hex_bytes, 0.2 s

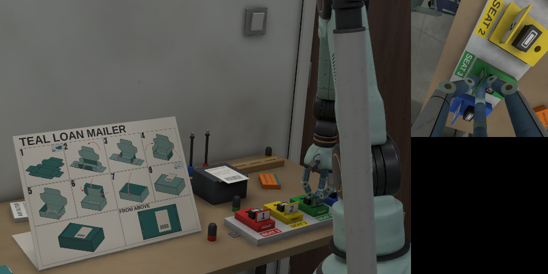R 334 637 1541, -1 100 0, -56 -1 83, 0, tips 0 -9 146, 6 5 146, -5 5 146. Base. Camera 702, 2 30 95, 100 -5 0

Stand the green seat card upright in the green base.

80080080E800800800F028008137EE80F809809800800800800800800
